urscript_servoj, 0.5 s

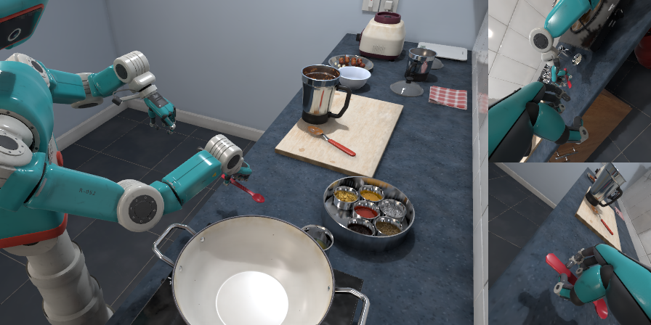R joints 49 1 -31 60 37 -68 -1, 434 11 77, -17 16 -97, 86 51 -7, 4, tips 11 20 72, 12 38 73, 4 29 43, -6 28 38, -15 27 35. L joints 34 51 -22 130 70 -84 2, 298 121 182, 0 -1 -100, -64 77 0, 16, tips 10 -13 72, 11 -48 73, 4 -29 49, -6 -27 43, -14 -26 39. Torso joints 445. Camera 237 -654 655, 26 76 -60, 95 -32 0
servoj([0.8620, 0.0188, -0.5389, 1.0407, 0.6404, -1.1846, -0.0254]) # right
rq_move(238) # right
set_thumb([0.011, 0.020, 0.072]) # right
set_index([0.012, 0.038, 0.073]) # right
set_middle([0.004, 0.029, 0.043]) # right
set_ring([-0.006, 0.028, 0.038]) # right
set_little([-0.015, 0.027, 0.035]) # right
servoj([0.5863, 0.8843, -0.3859, 2.2720, 1.2198, -1.4718, 0.0420]) # left
rq_move(191) # left
set_thumb([0.010, -0.013, 0.072]) # left
set_index([0.011, -0.048, 0.073]) # left
set_middle([0.004, -0.029, 0.049]) # left
set_ring([-0.006, -0.027, 0.043]) # left
set_little([-0.014, -0.026, 0.039]) # left
set_torso([0.445])

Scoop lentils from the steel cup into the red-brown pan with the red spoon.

servoj([0.9237, -0.0181, -0.4841, 0.9494, 0.5186, -1.1349, 0.3291]) # right
rq_move(255) # right
set_thumb([0.012, 0.024, 0.071]) # right
set_index([0.013, 0.034, 0.071]) # right
set_middle([0.004, 0.029, 0.044]) # right
set_ring([-0.006, 0.027, 0.039]) # right
set_little([-0.014, 0.026, 0.035]) # right
servoj([0.5866, 0.8842, -0.3860, 2.2730, 1.2198, -1.4723, 0.0430]) # left
rq_move(192) # left
set_thumb([0.011, -0.013, 0.072]) # left
